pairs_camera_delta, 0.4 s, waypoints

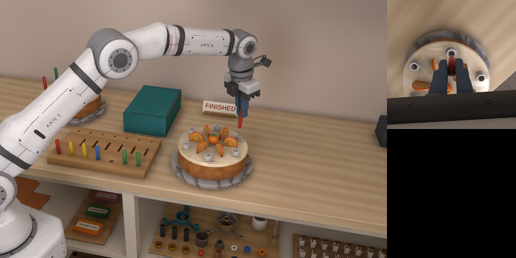R 149 -52 1206, 8 81 58, 55 45 -70, 11. Base. Camera 752, 4 -86 -52

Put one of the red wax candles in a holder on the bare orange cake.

position x=+1 y=+7 z=+5 rotation rx=+0.1 ry=+0.2 rz=-0.2 grip=-11 | base forward=+0 left=+0 turn_left=+0.0
